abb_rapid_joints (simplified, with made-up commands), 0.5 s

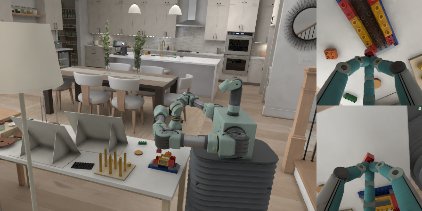R joints 96 64 -93 140 -122 109 103, 330 -270 100, 0 0 -100, -46 89 0, 0, tips 0 -7 147, 6 4 147, -6 4 147. L joints 87 -3 -80 89 -137 125 123, 430 -109 116, 0 0 -100, 25 97 0, 0, tips 0 8 147, 5 -3 147, -6 -4 147. Torso joints 206. Base. Camera 417 1314 833, 2 -96 -29, -100 -4 5
T_ROB_R: MoveAbsJ [96.0,63.6,-93.2,139.5,-121.9,108.6,103.4], v10, fine, tool0;
T_ROB_R: g_MoveTo 0.0;
T_ROB_R: Set_thumb [0.0,-7.1,147.3];
T_ROB_R: Set_index [5.6,4.0,147.0];
T_ROB_R: Set_middle [-6.1,4.4,147.2];
T_ROB_L: MoveAbsJ [87.0,-3.1,-80.0,88.7,-136.9,124.5,123.0], v10, fine, tool0;
T_ROB_L: g_MoveTo 0.0;
T_ROB_L: Set_thumb [0.0,7.7,147.1];
T_ROB_L: Set_index [5.0,-3.4,147.4];
T_ROB_L: Set_middle [-6.4,-3.8,147.4];
Set_torso [206.1];
Set_base [0.0,0.0,0.0];

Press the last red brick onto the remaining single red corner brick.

T_ROB_R: Set_thumb [0.0,3.2,142.3];
T_ROB_R: Set_index [-6.3,-3.6,139.5];
T_ROB_R: Set_middle [6.1,-3.9,139.4];
T_ROB_L: MoveAbsJ [85.2,-2.7,-80.9,88.6,-137.8,123.1,123.1], v30, fine, tool0;
T_ROB_L: g_MoveTo 0.5;
T_ROB_L: Set_thumb [0.0,-3.2,141.5];
T_ROB_L: Set_index [-8.3,5.4,138.6];
T_ROB_L: Set_middle [7.1,4.0,139.0];
Set_base [-0.1,-0.2,0.0];
